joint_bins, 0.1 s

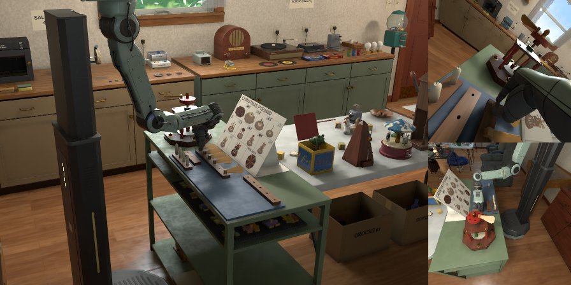R joints -9 11 79 39 -78 -76, 536 214 851, 1 6 -100, 16 98 7, 2, tips 20 41 149, 21 72 150, 8 52 90, -13 49 79. Torso joints 786. Base. Camera -529 -1707 1772, 47 79 -38, 86 -51 1

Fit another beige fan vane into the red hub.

128 128 128 128 128 128 0 128 126 128 128 127 128 128 128 128 128 128 128 128 128 128 128
